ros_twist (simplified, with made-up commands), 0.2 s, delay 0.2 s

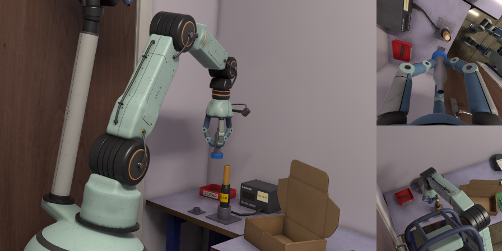R 439 218 249, 0 1 -100, -100 -7 -1, 17, tips 0 -17 146, 16 9 147, -14 7 146. Base. Camera -690 -1282 633, 55 82 -17, 83 -55 6

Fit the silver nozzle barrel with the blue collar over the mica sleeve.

twist: {linear: {x: 0.012, y: -0.056, z: -0.072}, angular: {x: 0.03, y: 0.00, z: 0.17}}
gripper: {position: 0.003}
thumb: {thumb_x: 0.000, thumb_y: 0.000, thumb_z: 0.000}
index: {index_x: 0.000, index_y: 0.000, index_z: 0.000}
middle: {middle_x: 0.000, middle_y: 0.000, middle_z: 0.000}
cmd_vel: {linear: {x: 0.000, y: 0.000}, angular: {z: 0.00}}
